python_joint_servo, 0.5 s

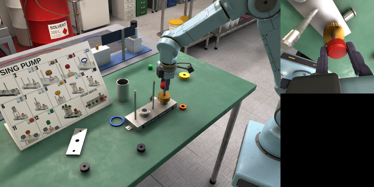R joints 6 25 15 106 -24 58 -46, 532 47 127, 0 0 -100, 70 -72 0, 36. Torso joints 515. Base. Camera 241 816 693, 38 -71 -59, -88 -48 0
arm.servo_j([0.103, 0.438, 0.267, 1.853, -0.416, 1.015, -0.807])
arm.gripper.move(0.036)
torso.move(0.515)
base.move(0.000, 0.000, 0.000)

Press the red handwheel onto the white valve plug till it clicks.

arm.servo_j([0.095, 0.460, 0.261, 1.877, -0.410, 0.960, -0.779])
arm.gripper.move(0.027)
